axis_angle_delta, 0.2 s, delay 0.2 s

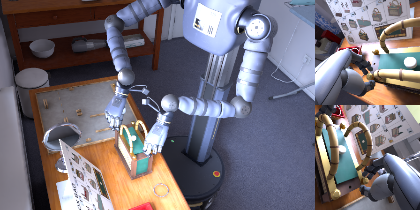R 553 -76 148, 0 0 -100, 93 36 0, 21, tips 15 29 124, 24 64 125, 7 65 125, -10 40 66, -21 39 59. L 549 124 147, 0 0 -100, -97 -26 0, 20, tips 15 -29 124, 24 -65 126, 7 -64 125, -10 -40 66, -22 -39 59. Base. Camera 1247 684 1202, -58 -46 -67, -68 73 9

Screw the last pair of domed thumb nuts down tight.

right position: 0.0 0.0 0.0; rotation: 0.03 0.03 1.00 0.9; gripper: 1.1; thumb: 0.0 0.5 0.0; index: 0.0 -0.5 0.0; middle: 0.0 -0.5 0.0; ring: 0.0 0.0 -0.1; little: 0.0 0.0 -0.1
left position: -0.1 0.0 0.0; rotation: -0.01 0.00 1.00 1.0; gripper: 1.0; thumb: 0.0 -0.4 0.0; index: 0.0 0.8 0.0; middle: 0.0 0.5 0.0; ring: 0.0 0.0 0.0; little: 0.0 0.0 0.0
base: 0.0 0.0 0.0
